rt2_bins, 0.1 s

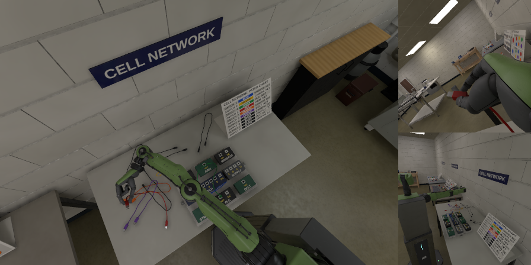R 329 -674 1240, 51 83 -22, 86 -47 20, 1, tips 17 37 123, 17 60 125, 7 45 63, -10 43 56. Base. Camera 169 -416 2116, -31 -29 -91, -72 70 2

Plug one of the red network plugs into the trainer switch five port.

0 126 126 147 128 120 126 255 128 128 128 128 128 128 128 128 128 128 128 128 128 128 128
